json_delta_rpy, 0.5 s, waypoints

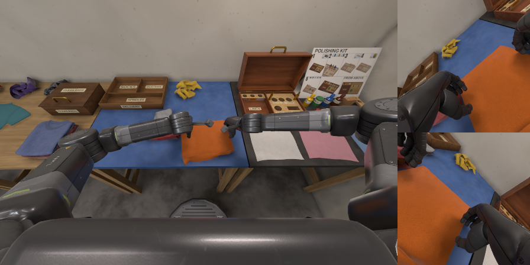R 473 -161 49, -1 0 -100, 97 25 -1, 34, tips 15 22 124, 21 71 125, 4 71 125, -13 71 121, -28 74 109. L 456 48 80, -1 0 -100, -100 -3 1, 34, tips 15 -22 125, 21 -71 125, 4 -71 125, -13 -72 122, -28 -73 109. Base. Head 0 54. Camera 67 -1 627, 58 0 -82, 0 -100 0

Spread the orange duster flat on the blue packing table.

{"right": {"position": {"x": -7.4, "y": 5.9, "z": -34.9}, "rotation": {"roll": -0.5, "pitch": 0.1, "yaw": -0.6}, "thumb": {"thumb_x": 0.0, "thumb_y": -0.9, "thumb_z": 0.5}, "index": {"index_x": -0.1, "index_y": -0.8, "index_z": 0.2}, "middle": {"middle_x": 0.4, "middle_y": 0.0, "middle_z": -0.4}, "little": {"little_x": 0.1, "little_y": 0.1, "little_z": 0.0}}, "left": {"position": {"x": -11.0, "y": -6.0, "z": -18.2}, "thumb": {"thumb_x": -0.1, "thumb_y": 0.2, "thumb_z": 0.0}, "middle": {"middle_x": 0.2, "middle_y": -0.4, "middle_z": 0.3}, "ring": {"ring_x": -0.2, "ring_y": -0.2, "ring_z": 0.0}, "little": {"little_x": 0.0, "little_y": -0.2, "little_z": 0.0}}}
